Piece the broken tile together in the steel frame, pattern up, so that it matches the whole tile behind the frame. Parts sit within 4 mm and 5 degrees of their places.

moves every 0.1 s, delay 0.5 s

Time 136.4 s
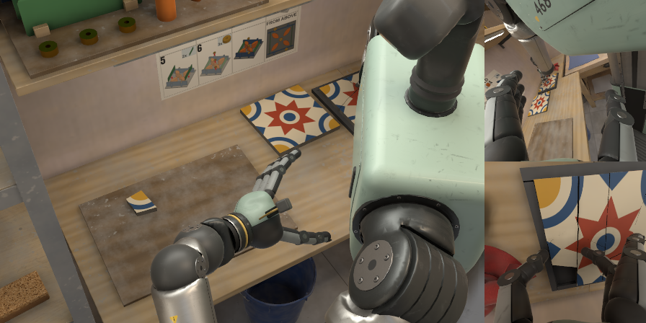C548 R605788586488599493413486453052t500464645i523598633m500534646r477597633e578731508 L526704415573525563543555428126t500576645i523426647m500426647r477426647e496713304

R471485480504500494500
R458489472504500494500
R451495468503500495500
R449499467501499497500
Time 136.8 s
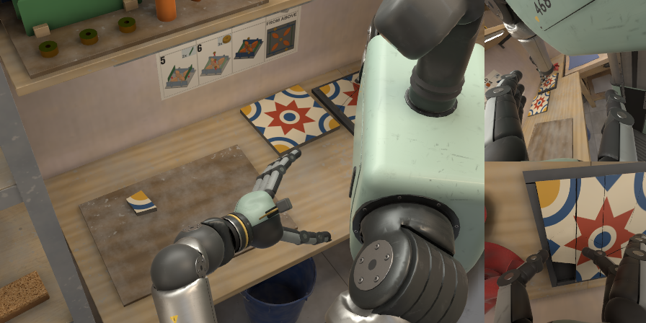C548 R604783585489599494413487453054t500463645i523599632m500535646r477602630e577732507 L526704415573525563543555428126t500576645i523426647m500426647r477426647e496713304

R449500466500499499500i500504496
R450500467500498500500
R450501467
R450501467499499501500
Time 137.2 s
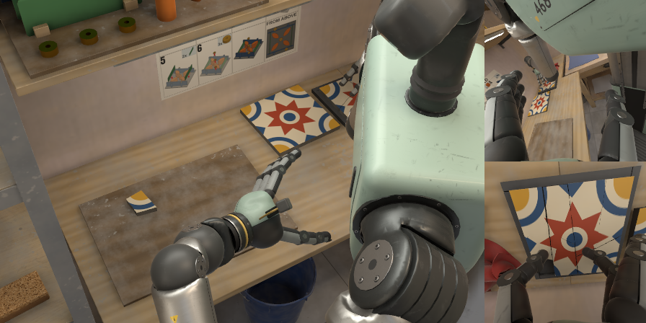C548 R588778575499600500412499452054t500463645i523599632m500535646r477602630e568740492 L526704415574525563543555428126t500576645i523426647m500426647r477426647e496713304

R450500467499498501500e495503470
R450500467500498501500
R451500467
R451500467499499501500
